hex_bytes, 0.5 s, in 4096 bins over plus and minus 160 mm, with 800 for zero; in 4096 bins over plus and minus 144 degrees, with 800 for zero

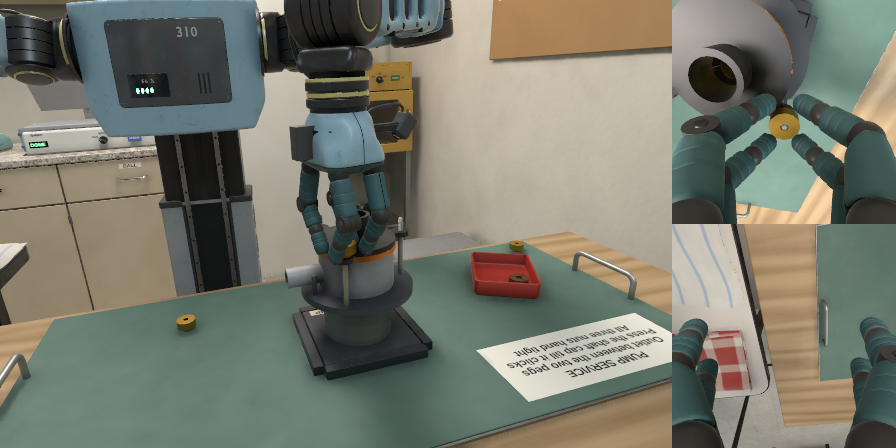R -460 79 423, 0 100 0, 99 0 17, 112, tips 19 -66 131, 19 66 131, -19 66 131, -19 -66 131. L 1 165 419, 0 100 0, 51 0 -86, 12, tips 19 14 131, 19 -14 131, -19 -14 131, -19 14 131. Base. Camera 322, -1 33 94, 100 4 0

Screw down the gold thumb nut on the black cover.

8008008008008008000008008008008008008008008008008008008007FC80D8078008004A8FFF8007A980180086780180086A7FC8007A37FE800800800
